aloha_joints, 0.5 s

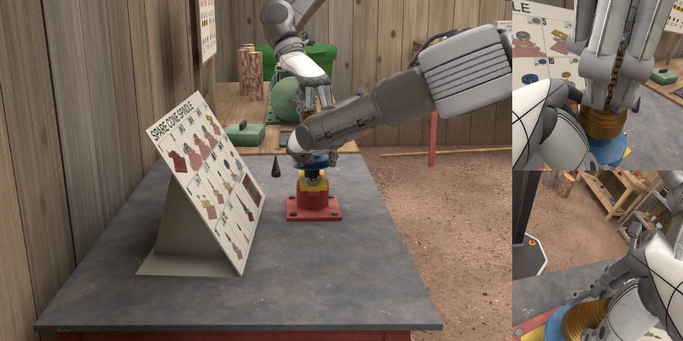R joints 108 39 -136 78 0 60 58, 612 -78 210, 1 0 -100, -58 82 -1, 43, tips 14 20 134, 25 79 136, 7 80 135, -11 43 71. L joints 69 42 -88 87 -89 9 -135, 608 -75 124, -22 -68 -70, -94 35 -5, 43, tips 12 -13 133, 25 -95 135, 7 -49 67, -11 -47 60. Torso joints 711. Base. Camera 666 1177 474, 6 -96 -29, -100 -5 -3
[1.209, 0.730, -1.527, 1.511, -1.552, 0.164, -2.359, 0.41, 0.012, -0.013, 0.133, 0.025, -0.095, 0.135, 0.007, -0.049, 0.067, -0.011, -0.047, 0.060, 1.889, 0.687, -2.379, 1.368, -0.007, 1.039, 1.011, 0.41, 0.014, 0.020, 0.134, 0.025, 0.079, 0.136, 0.007, 0.080, 0.135, -0.011, 0.043, 0.071, 0.711, 0.000, 0.000, 0.000]

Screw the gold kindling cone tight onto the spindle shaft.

[1.212, 0.729, -1.527, 1.509, -1.543, 0.174, -2.362, 0.27, 0.005, -0.062, 0.117, 0.022, -0.037, 0.117, 0.007, -0.049, 0.067, -0.011, -0.047, 0.060, 1.802, 0.452, -2.202, 0.965, -0.512, 1.671, 0.345, 0.39, 0.014, 0.023, 0.134, 0.025, 0.079, 0.136, 0.007, 0.080, 0.135, -0.011, 0.043, 0.070, 0.710, 0.000, 0.000, 0.000]
